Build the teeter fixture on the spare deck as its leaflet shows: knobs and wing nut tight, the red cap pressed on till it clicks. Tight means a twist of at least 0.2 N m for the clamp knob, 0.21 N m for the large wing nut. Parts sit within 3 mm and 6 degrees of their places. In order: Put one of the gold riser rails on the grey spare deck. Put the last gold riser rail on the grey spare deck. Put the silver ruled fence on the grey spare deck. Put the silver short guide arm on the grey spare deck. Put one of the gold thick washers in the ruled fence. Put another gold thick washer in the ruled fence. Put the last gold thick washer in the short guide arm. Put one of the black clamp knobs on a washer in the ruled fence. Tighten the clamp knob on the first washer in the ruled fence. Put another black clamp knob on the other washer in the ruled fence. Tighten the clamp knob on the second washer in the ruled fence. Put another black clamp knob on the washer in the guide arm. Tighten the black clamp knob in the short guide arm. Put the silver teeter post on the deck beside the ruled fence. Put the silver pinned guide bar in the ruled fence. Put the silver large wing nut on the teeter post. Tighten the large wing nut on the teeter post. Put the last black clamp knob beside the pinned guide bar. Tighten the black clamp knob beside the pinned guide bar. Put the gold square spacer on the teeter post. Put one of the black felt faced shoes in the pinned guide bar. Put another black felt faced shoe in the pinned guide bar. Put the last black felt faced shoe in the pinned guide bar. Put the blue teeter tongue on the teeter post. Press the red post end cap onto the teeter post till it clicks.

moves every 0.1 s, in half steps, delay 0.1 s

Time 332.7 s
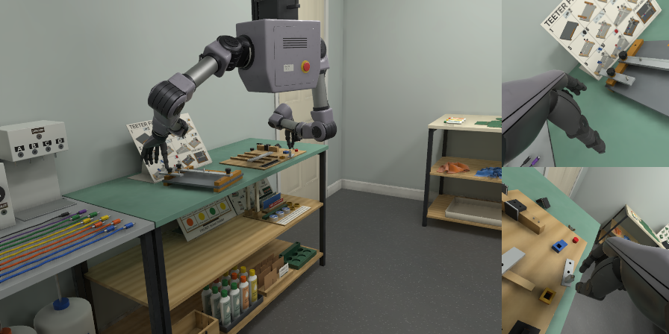C515 R549619787500600499558501581009t515529624i522564626m505543574r489540566l473538559e577581698 L401603657500600500563500422096t515512623i526395624m505394625r484394622l460398603e435529562

R497532501
R500518500
hold
hold
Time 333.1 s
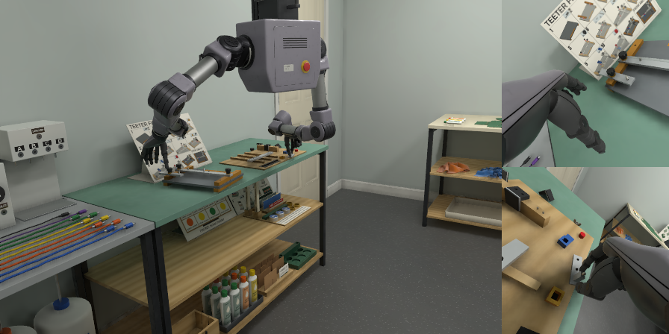C515 R548627788500600499558501581009t515529624i522564626m505543574r489540566l473538559e576581698 L401603657500600500563500422096t515512623i526395624m505394625r484394622l460398603e435529562

hold
Rt500502500i500497500
Rt500505500i500494500
hold
Rt500505500i500493500
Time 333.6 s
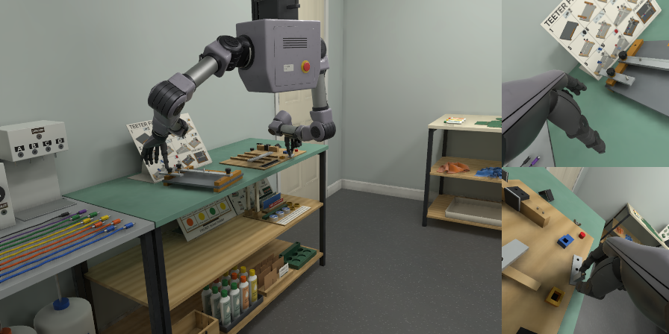C515 R548627788500600499558501581004t515532624i522560626m505543574r489540566l473538559e576581698 L401603657500600500563500422096t515512623i526395624m505394625r484394622l460398603e435529562

Rt500504500i500493500
Rt500501500i500497499
Rt500505498i499494497m500500499r500500499
Rt501510496i499491495m500500497r500500497l500500498
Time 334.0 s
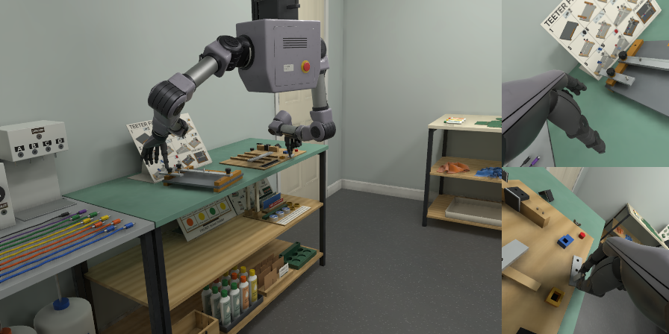C515 R548626788500600499558500581001t515533625i521557627m505543574r489540566l473538559e576581698 L401603657500600500563500422096t515512623i526395624m505394625r484394622l460398603e435529562

R500494500501498498500t501513496i499488495
R497466497501496498500m500500497r500500497l500500497
R493436495500490500500t503511497m500500497r500500497
R487420490500478500500m500500497l500500498
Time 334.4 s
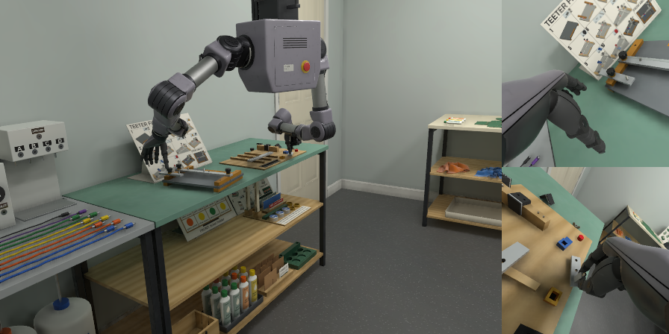C515 R548622788501600500556500583000t513536624i521556626m505543571r489540563l473538557e576581697 L401603657500600500563500422096t515512623i526395624m505394625r484394622l460398603e435529562

R480416485500464500500m500500497r500500497l500500498
R473428477499452502500
R467450475497444501500t503510497m500500497r500501497l500500498
R466474474498440499500
